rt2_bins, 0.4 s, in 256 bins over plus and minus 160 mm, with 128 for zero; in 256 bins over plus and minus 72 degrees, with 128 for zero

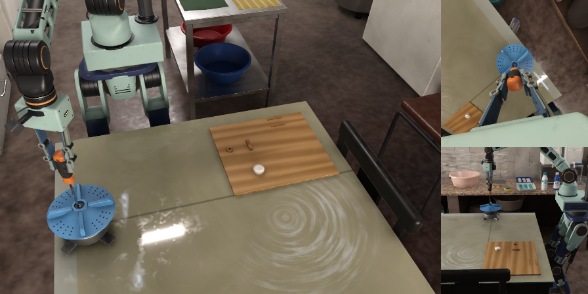R 633 -165 286, 5 -2 -100, -43 -90 0, 31. Base. Camera 1370 12 1009, -68 20 -71, 26 96 2

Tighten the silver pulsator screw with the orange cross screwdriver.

0 127 128 127 128 128 40 255 128 128 128
